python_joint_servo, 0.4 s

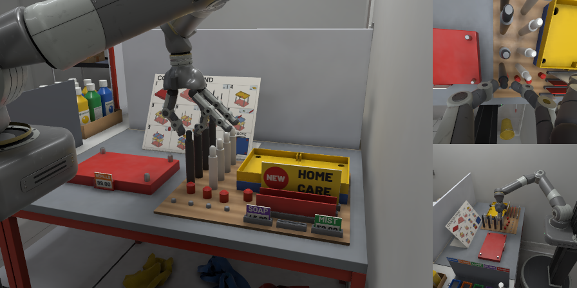R joints 65 67 80 107 -101 92 101, 572 -128 185, 0 -8 -100, -1 -100 8, 25, tips 0 -25 176, 30 125 157, 0 23 178, -30 124 158. Torso joints 823. Base. Camera -369 -525 491, 90 30 -33, 31 -95 -1
arm.servo_j([1.140, 1.171, 1.399, 1.874, -1.768, 1.609, 1.766])
arm.gripper.move(0.025)
arm.move_thumb(0.000, -0.025, 0.176)
arm.move_index(0.030, 0.125, 0.157)
arm.move_middle(0.000, 0.023, 0.178)
arm.move_ring(-0.030, 0.124, 0.158)
torso.move(0.823)
base.move(0.000, 0.000, 0.000)

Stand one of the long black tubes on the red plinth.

arm.servo_j([1.135, 1.201, 1.380, 1.879, -1.799, 1.593, 1.786])
arm.gripper.move(0.026)
arm.move_index(0.030, 0.126, 0.157)
arm.move_middle(0.000, 0.024, 0.178)
arm.move_ring(-0.030, 0.125, 0.157)
